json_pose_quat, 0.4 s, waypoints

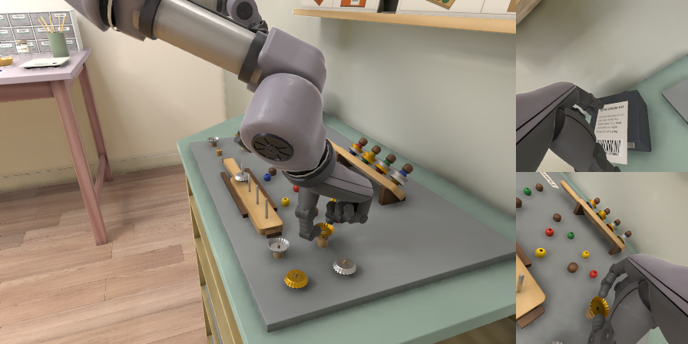R 371 -619 39, 0 0 -100, 98 21 0, 13, tips 16 26 108, 22 64 110, 5 43 68, -11 41 60, -27 38 55. L 623 -25 131, 0 0 -100, -100 0 0, 96, tips 15 12 123, 26 -105 124, 5 -106 125, -16 -106 122, -40 -102 103. Base. Camera 97 -961 351, 39 81 -45, 90 -44 -2
{"right": {"position": [0.371, -0.619, 0.039], "rotation": [0.001, -0.627, -0.779, 0.002], "gripper": 0.013, "thumb": [0.016, 0.026, 0.108], "index": [0.022, 0.064, 0.110], "middle": [0.005, 0.043, 0.068], "ring": [-0.011, 0.041, 0.060], "little": [-0.027, 0.038, 0.055]}, "left": {"position": [0.623, -0.025, 0.131], "rotation": [0.000, 0.707, -0.707, 0.000], "gripper": 0.096, "thumb": [0.015, 0.012, 0.123], "index": [0.026, -0.105, 0.124], "middle": [0.005, -0.106, 0.125], "ring": [-0.016, -0.106, 0.122], "little": [-0.040, -0.102, 0.103]}, "base": [0.000, 0.000, 0.000]}

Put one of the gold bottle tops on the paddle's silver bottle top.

{"right": {"position": [0.360, -0.551, 0.060], "rotation": [0.001, -0.627, -0.779, 0.001], "gripper": 0.010, "thumb": [0.016, 0.028, 0.107], "index": [0.022, 0.061, 0.108], "middle": [0.005, 0.044, 0.067], "little": [-0.027, 0.039, 0.054]}, "left": {"position": [0.622, -0.025, 0.130]}}
